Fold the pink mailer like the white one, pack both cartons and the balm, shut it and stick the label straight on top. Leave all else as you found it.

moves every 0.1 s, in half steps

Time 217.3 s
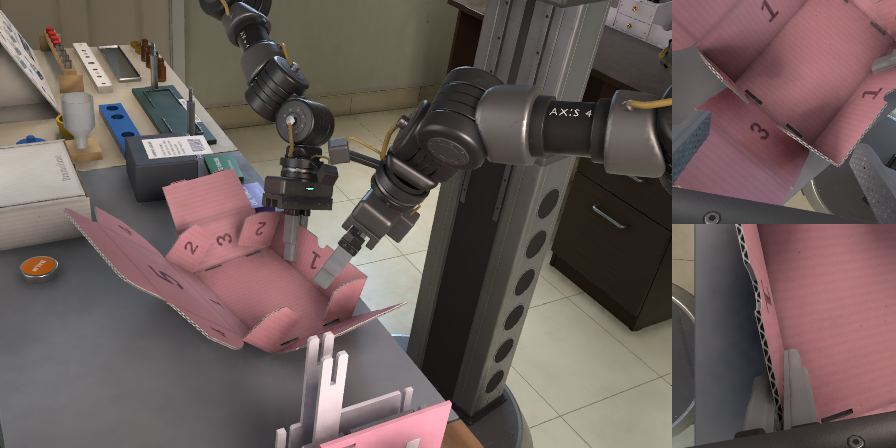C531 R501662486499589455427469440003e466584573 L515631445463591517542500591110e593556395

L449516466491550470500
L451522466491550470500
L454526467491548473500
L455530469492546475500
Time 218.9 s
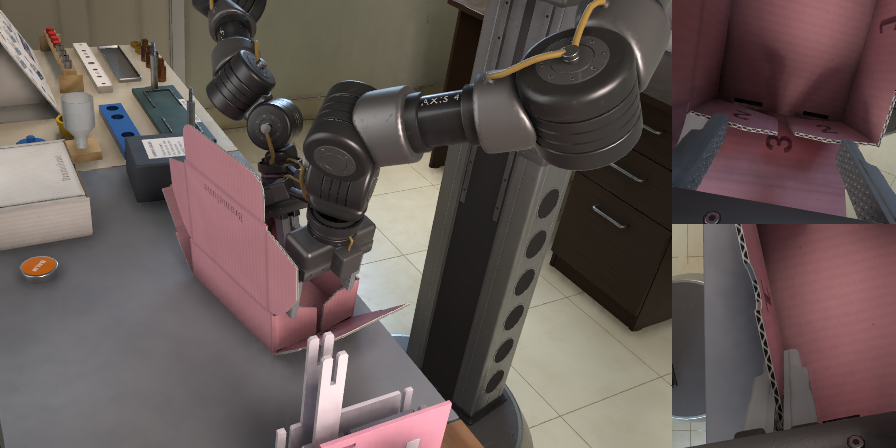C531 R501662486520594471423497436003e464582563 L512647444494598518577493563083e564553405

R499504498 L504522507491500512500
R499504498501500502521 L502520508492500510497
L501518509494500506500
R499500498 L498518508
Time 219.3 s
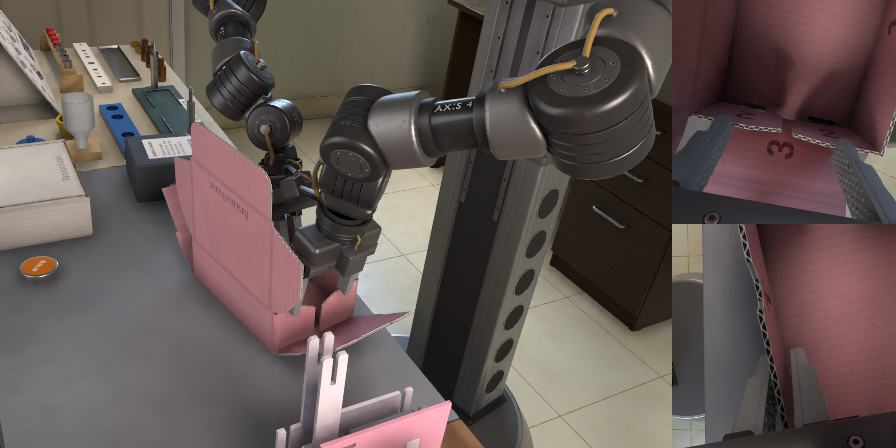C531 R501662486520594472423497436020e464582563 L511648444487598512577502564079e567555404

R502486499
R503464501500502500500
R503432501e475478494
R500406500500502500476 L506518506
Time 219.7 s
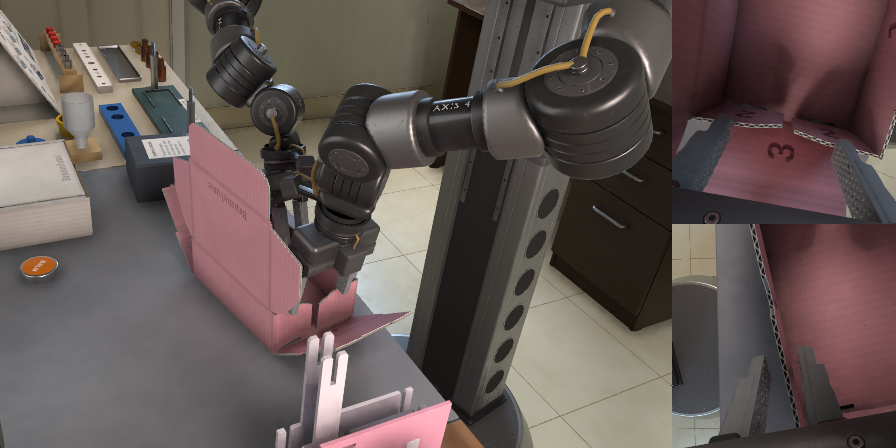C531 R502653486519594471423496437024e462580562 L511648445487598512577502564079e566555404

R496398490500508504500
R495408480499516510500
R494416464498530515500e480464428
R490422452494540518500e478448403
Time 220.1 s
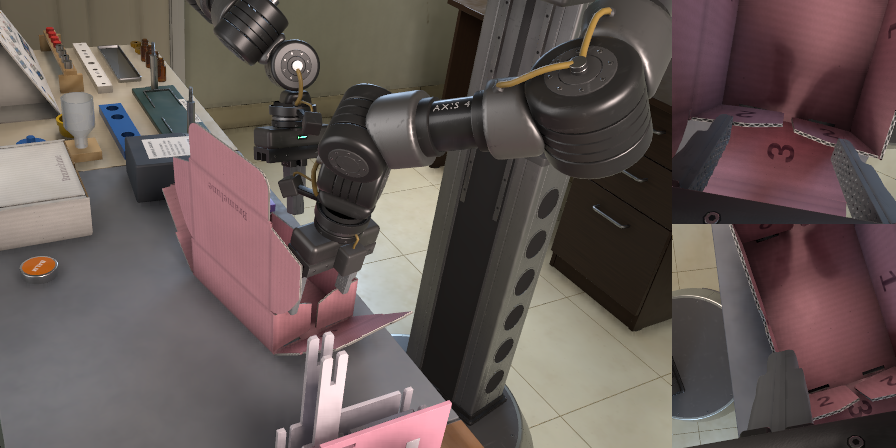C531 R501636482508594468415490448000e458574555 L511648445487598512577502564079e567555404

R488422442491546515500e476432388
R489422439486546511500e483422384
R490418438483546506500e483410388
R490418438478544499500e484402402
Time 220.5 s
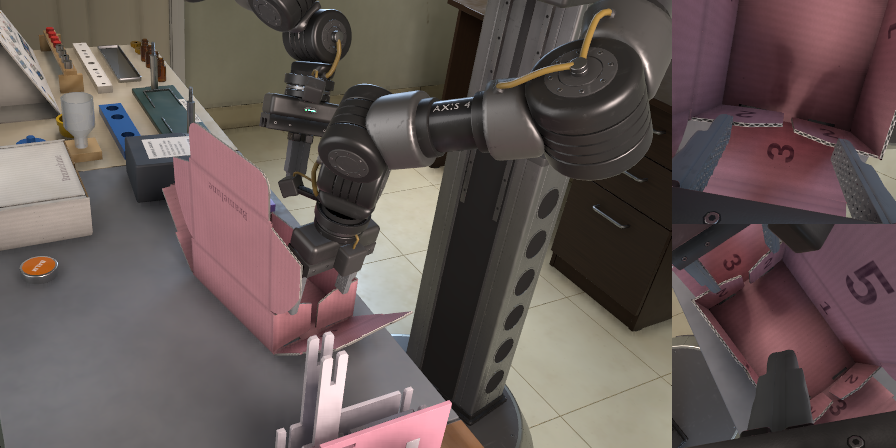C531 R499621470491591459405480477000e454560534 L511648445487598513577502564079e567555404

R492420437474540492500e482402424
R494422436470538485500e480412449
R496426439470532478500e479436480
R496432444470526474500e477466512
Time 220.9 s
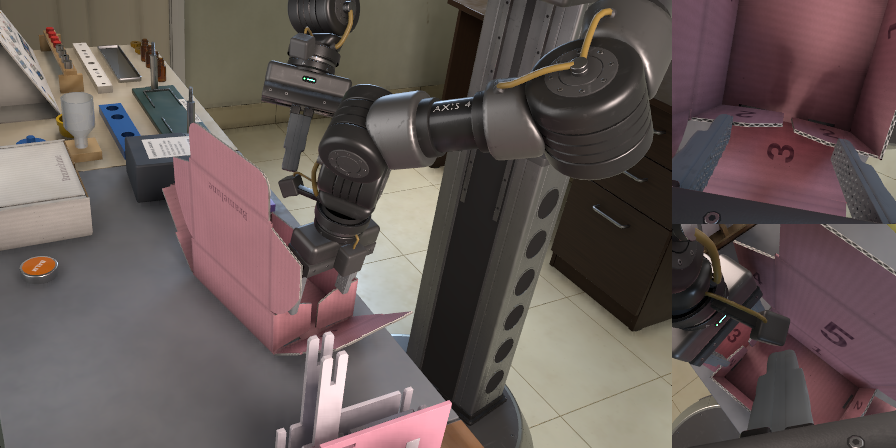C531 R498606459488583445401488503000e450543523 L511648445487598513577502564079e567555404

R499456463479516480500
hold
hold
hold
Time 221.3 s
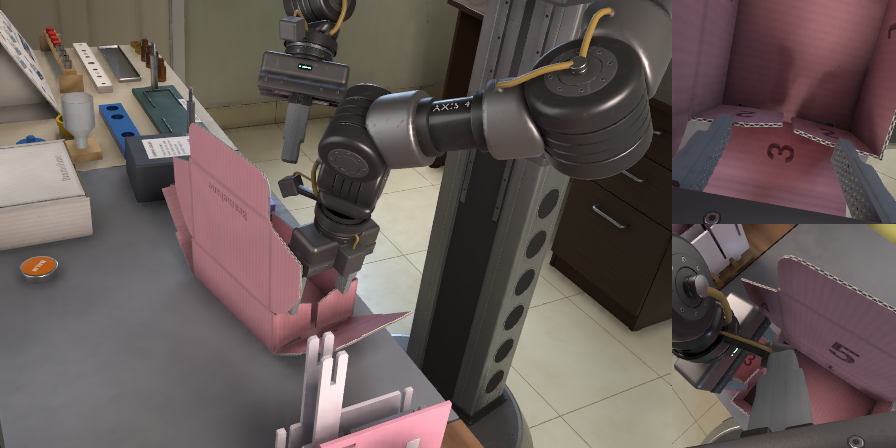C531 R498602455491579440401495509000e448542526 L511648445487598513577502564079e567555404

R499500498 L508518505500500500497
L509518506
R481500484
R449500459 L509516506497500499500
